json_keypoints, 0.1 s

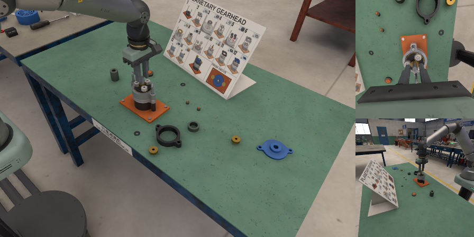R 519 -229 960, 0 0 -100, -100 1 0, 24. Base. Camera 13 -798 1509, 55 44 -71, 64 -77 3
{"arm": {"points": [518.9, -228.9, 1080.0, 541.0, -229.2, 960.1, 497.1, -228.8, 960.0]}, "base": [0.0, 0.0, 0.000]}

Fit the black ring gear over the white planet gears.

{"arm": {"points": [516.6, -235.9, 1106.7, 538.6, -236.2, 986.7, 494.7, -235.7, 986.7]}, "base": [0.0, 0.2, 0.000]}
